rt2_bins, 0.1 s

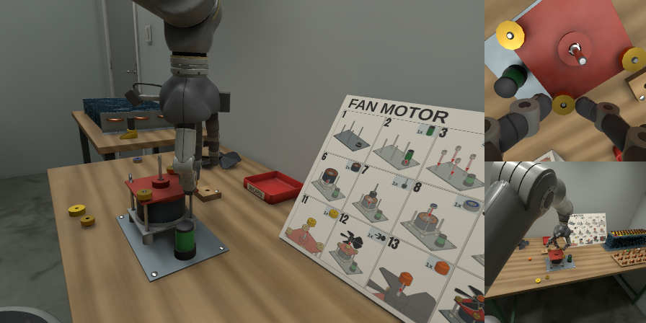R 484 -456 915, 3 3 -100, 70 72 5, 24, tips 0 -26 176, 30 94 176, 0 21 178, -30 95 176. Camera 223 -852 1111, 66 67 -33, 73 -69 5

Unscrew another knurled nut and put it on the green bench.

0 128 128 127 128 128 107 200 128 128 128 128 135 124 128 128 128 128 136 124
